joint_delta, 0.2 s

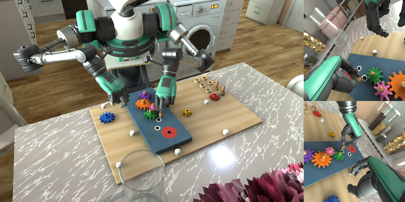R joints 93 59 -65 117 83 -69 12, 522 -128 904, 0 0 -100, 71 71 0, 27, tips 15 26 124, 24 68 125, 6 68 125, -10 40 66, -21 39 60. L joints 71 30 -46 109 47 -86 27, 567 39 868, 2 -2 -100, -87 50 -3, 2, tips 15 -38 124, 23 -54 125, 6 -57 125, -10 -42 56, -22 -42 51. Torso joints 136. Base. Camera 1172 -166 1447, -74 20 -65, 27 96 0

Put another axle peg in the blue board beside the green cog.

R500500500500500500500501t500500500i500500500m500500500r500499499l499500499 L505483489483484507506498t501487495i499506498m500508497r500500500l501501500 B500500500
